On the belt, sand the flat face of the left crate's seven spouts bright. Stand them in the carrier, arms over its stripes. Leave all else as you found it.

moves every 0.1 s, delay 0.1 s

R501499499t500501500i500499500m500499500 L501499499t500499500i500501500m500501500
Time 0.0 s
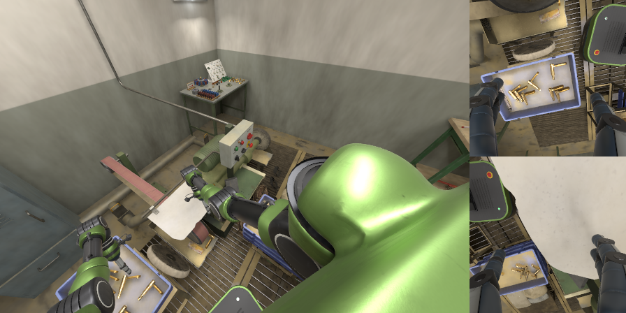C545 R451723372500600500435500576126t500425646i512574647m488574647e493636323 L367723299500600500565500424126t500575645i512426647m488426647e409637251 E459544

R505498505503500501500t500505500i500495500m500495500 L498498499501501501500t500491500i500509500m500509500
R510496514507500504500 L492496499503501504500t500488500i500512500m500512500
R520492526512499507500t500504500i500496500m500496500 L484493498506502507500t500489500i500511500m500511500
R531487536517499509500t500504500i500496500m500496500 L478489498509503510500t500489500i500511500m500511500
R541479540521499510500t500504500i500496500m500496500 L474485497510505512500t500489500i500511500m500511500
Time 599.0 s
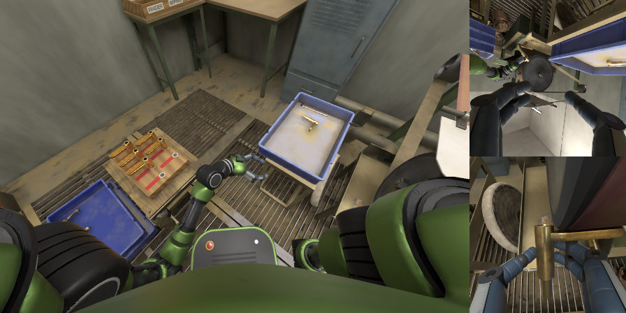C558 R655694286543574552578498437020t500477644i512515646m488513646e559657252 L527649330594535501498503600051t500535645i512466646m488467647e438657239 E496558

hold
hold
hold
hold
hold
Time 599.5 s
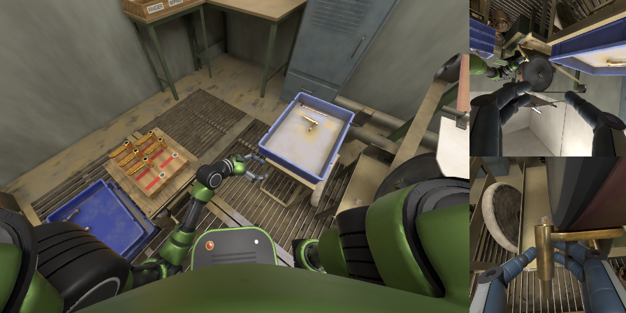C558 R655694286543574552578498437020t500477644i512515646m488513646e559657252 L527649330594535501498503600051t500535645i512466646m488467647e438657239 E496558

hold
Ri500472484
hold
hold
R500497501
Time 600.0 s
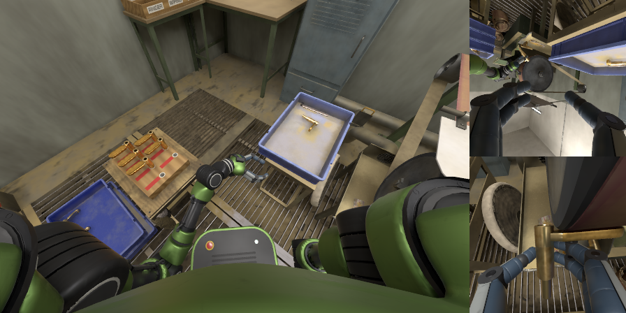C558 R655694286543574552578498437020t500477644i512515646m488513646e559657252 L527649330594535501498503600051t500535645i512466646m488467647e438657239 E496558

R501499502
R502501503
R503503504
R504503504
R504503504
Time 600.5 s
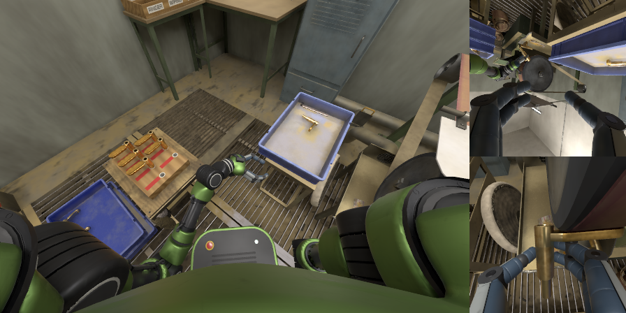C558 R656696287543574552578498437020t500477644i512515646m488513646e559657252 L527649330594535501498503600051t500535645i512466646m488467647e438657239 E496558

R504503504
R503503505
R503502505
R503502505
R504502504
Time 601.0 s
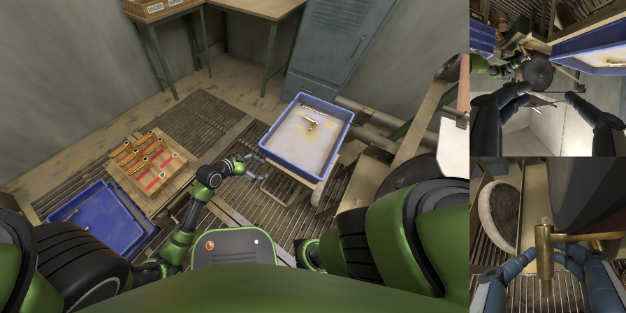C558 R657698289543574552578498437020t500477644i512515646m488513646e560657252 L527649330594535501498503600051t500535645i512466646m488467647e438657239 E496558

R504502504
R503501503
hold
R501497501
hold
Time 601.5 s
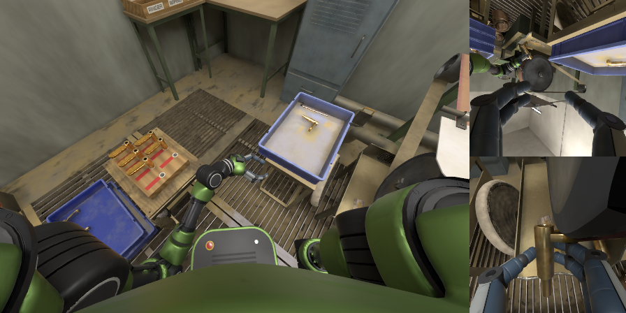C558 R658701290543574552578498437020t500477644i512515646m488513646e562657252 L526649330594535501498503600051t500535645i512466646m488467647e438657239 E496558

hold
hold
hold
hold
hold
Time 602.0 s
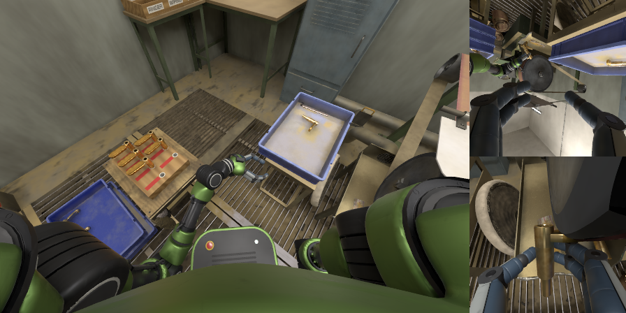C558 R658701291543574552578498437020t500477644i512515646m488513646e562657252 L527649330594535501498503600051t500535645i512466646m488467647e438657239 E496558

hold
hold
hold
hold
hold
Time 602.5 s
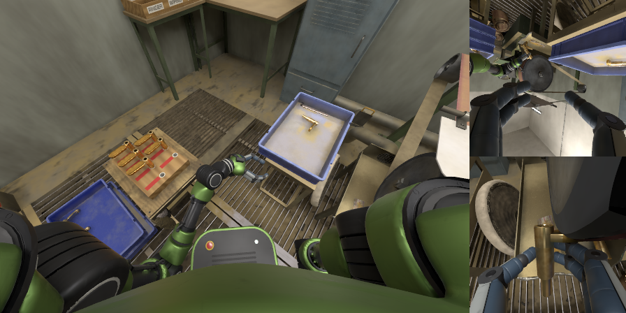C558 R658701291543574552578498437020t500477644i512515646m488513646e562657252 L527649330594535501498503600051t500535645i512466646m488467647e438657239 E496558

R500495499
hold
hold
hold
hold
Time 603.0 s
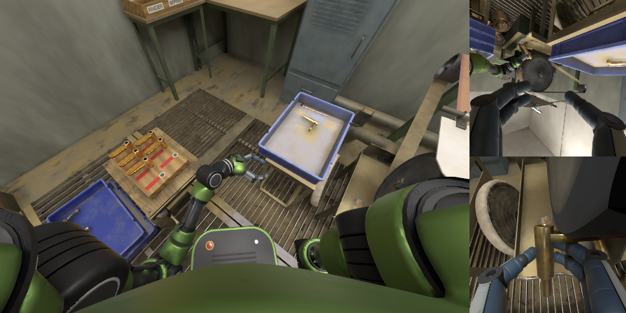C558 R658701290543574552578498437020t500477644i512515646m488513646e562657252 L527649330594535501498503600051t500535645i512466646m488467647e438657239 E496558

hold
hold
hold
hold
hold
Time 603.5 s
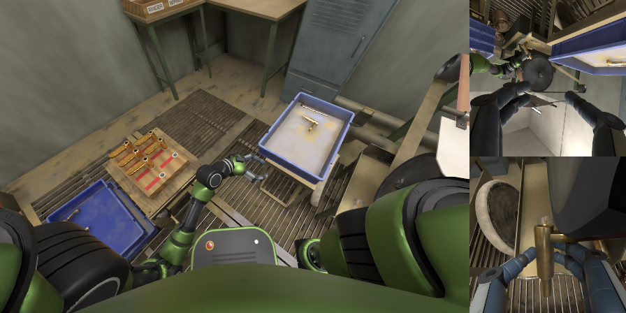C558 R658701290543574552578498437020t500477644i512515646m488513646e562657252 L527649330594535501498503600051t500535645i512466646m488467647e438657239 E496558

hold
hold
hold
hold
hold
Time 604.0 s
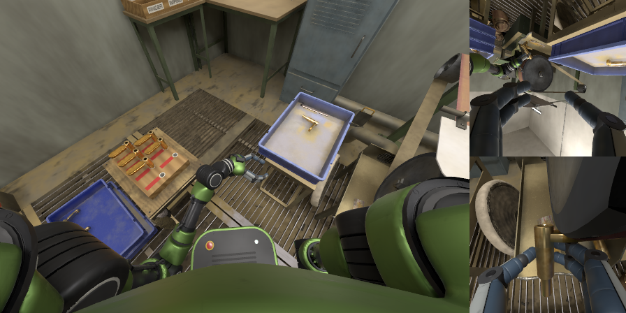C558 R658701290543574552578498437020t500477644i512515646m488513646e562657252 L527649330594535501498503600051t500535645i512466646m488467647e438657239 E496558

R499496499
hold
hold
R500496499
hold
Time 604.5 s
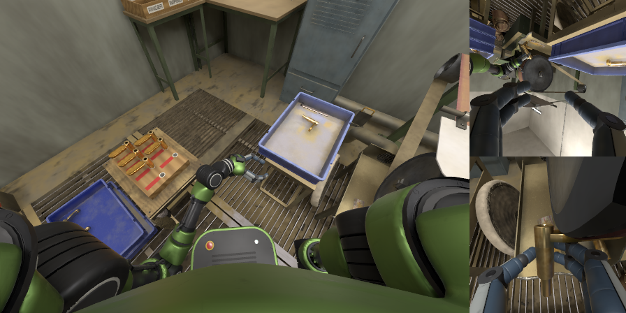C558 R658700290544573552578498437020t500477644i512515646m488513646e561657252 L527649330594535501498503600051t500535645i512466646m488467647e438657239 E496558

hold
hold
hold
hold
hold
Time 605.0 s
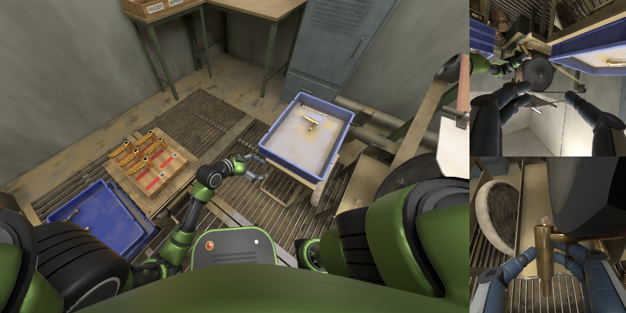C558 R658700290544573552578498437020t500477644i512515646m488513646e561657252 L527649330594535501498503600051t500535645i512466646m488467647e438657239 E496558

hold
hold
hold
Ri500473485m500474486
hold
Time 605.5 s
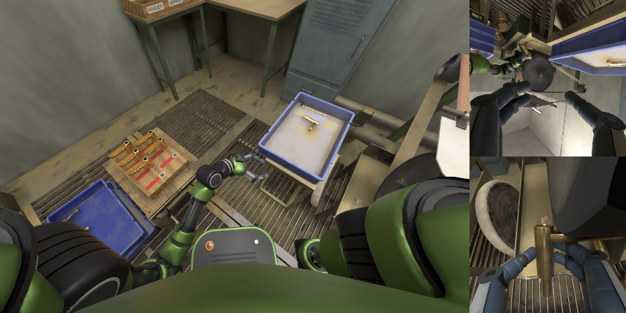C558 R658700290544573552578498437020t500477644i512515646m488513646e561657252 L527649330594535501498503600051t500535645i512466646m488467647e438657239 E496558

hold
hold
hold
hold
hold
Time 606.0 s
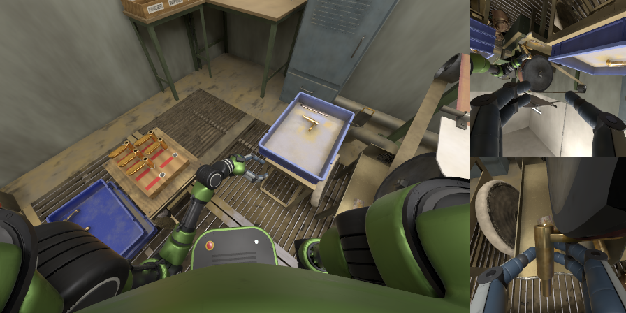C558 R658700290544573552578498437020t500477644i512515646m488513646e561657252 L527649330594535501498503600051t500535645i512466646m488467647e438657239 E496558

hold
hold
hold
hold
hold
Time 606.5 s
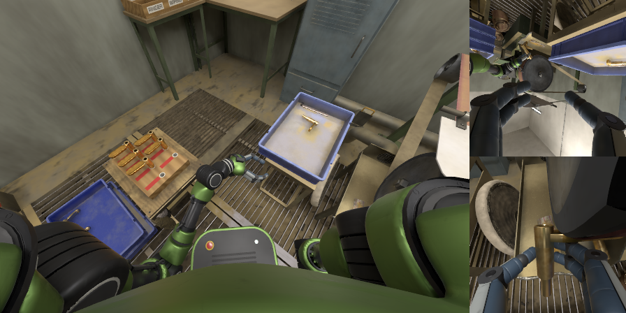C558 R658700290544573552578498437020t500477644i512515646m488513646e561657252 L527649330594535501498503600051t500535645i512466646m488467647e438657239 E496558

hold
hold
hold
R500497500
hold
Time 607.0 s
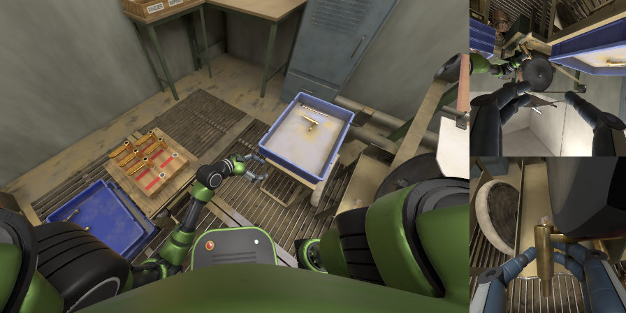C558 R658700290544573552578498437020t500477644i512515646m488513646e561657252 L527649330594535501498503600051t500535645i512466646m488467647e438657239 E496558

hold
hold
hold
hold
hold
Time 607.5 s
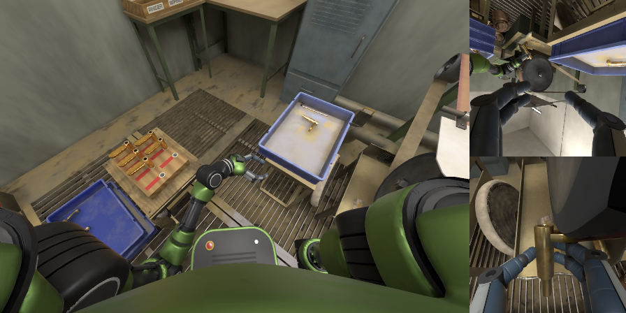C558 R658701290544573552578498437020t500477644i512515646m488513646e562657252 L527649330594535501498503600051t500535645i512466646m488467647e438657239 E496558

hold
hold
hold
hold
hold
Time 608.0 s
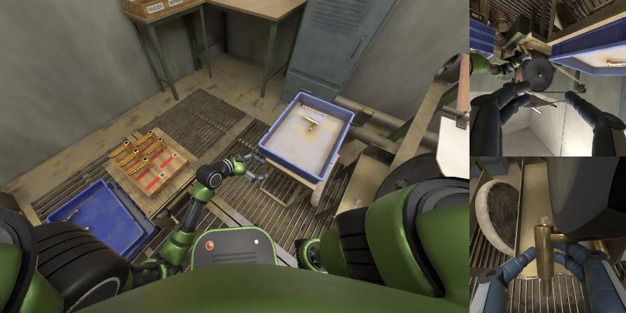C558 R658701290544573552578498437020t500477644i512515646m488513646e562657252 L527649330594535501498503600051t500535645i512466646m488467647e438657239 E496558

hold
hold
hold
hold
hold
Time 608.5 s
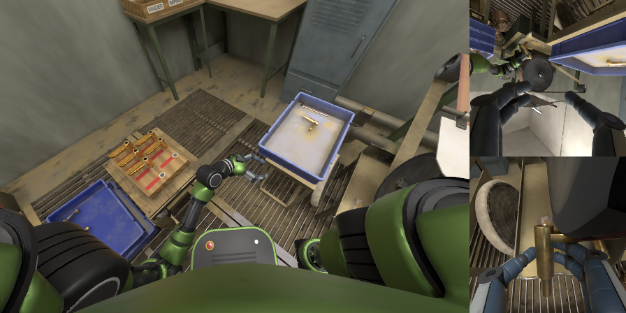C558 R658701290544573552578498437020t500477644i512515646m488513646e562657252 L527649330594535501498503600051t500535645i512466646m488467647e438657239 E496558

hold
hold
hold
hold
hold
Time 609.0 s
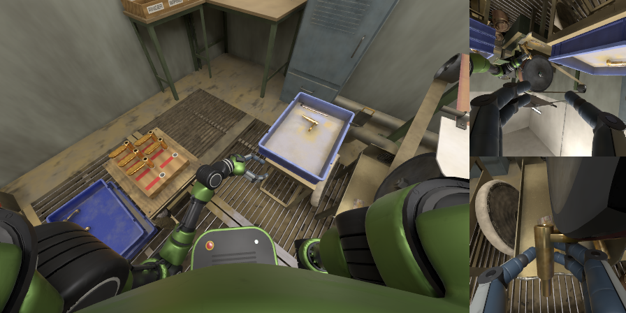C558 R658701290544573552578498437020t500477644i512515646m488513646e562657252 L527649330594535501498503600051t500535645i512466646m488467647e438657239 E496558

hold
hold
hold
hold
hold
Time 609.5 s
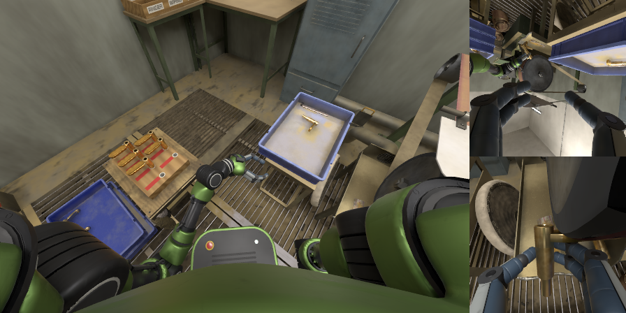C558 R658701290544573552578498437020t500477644i512515646m488513646e562657252 L527649330594535501498503600051t500535645i512466646m488467647e438657239 E496558

hold
hold
hold
hold
hold
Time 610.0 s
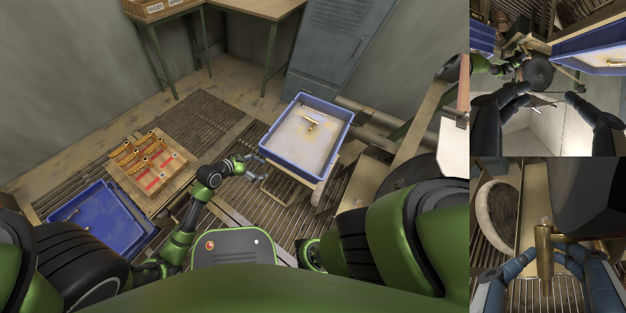C558 R658701290544573552578498437020t500477644i512515646m488513646e562657252 L527649330594535501498503600051t500535645i512466646m488467647e438657239 E496558

hold
hold
hold
hold
hold
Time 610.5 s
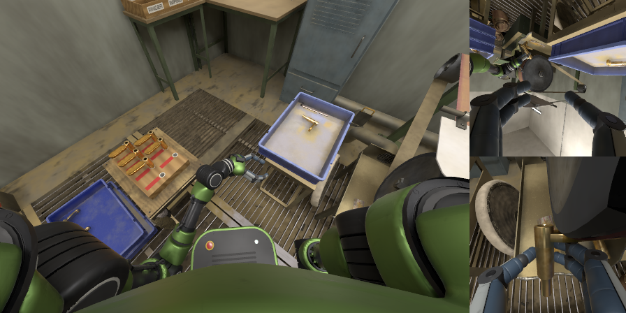C558 R658701290544573552578498437020t500477644i512515646m488513646e562657252 L527649330594535501498503600051t500535645i512466646m488467647e438657239 E496558

hold
hold
hold
R498498498
R497500496
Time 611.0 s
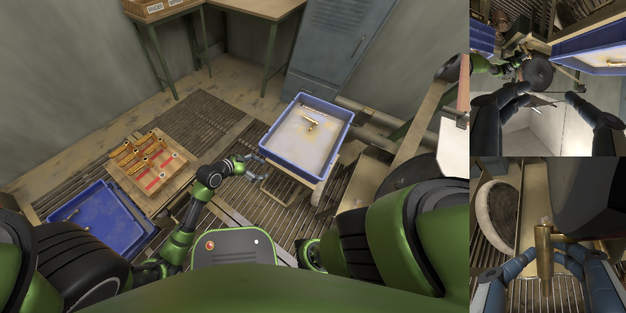C558 R658701290544573552578498437020t500477644i512515646m488513646e562657252 L527649330594535501498503600051t500535645i512466646m488467647e438657239 E496558

hold
R497501497500500499500
hold
Rt500529488i500474486
hold
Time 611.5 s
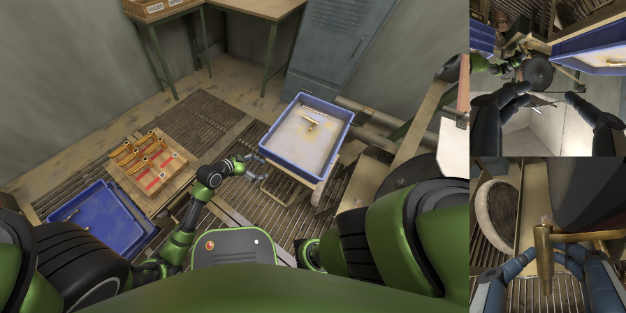C558 R658701290544573552578498437020t500477644i512514645m488513646e561657252 L527649330594535501498503600051t500535645i512466646m488467647e438657239 E496558

R499498499
hold
R499498499t500528489i500475487m500475487
R492503497t500523492i500478489m500478489 L499499501501499501500
R481510495t500520493i500480490m500480490 L499499503503498503500
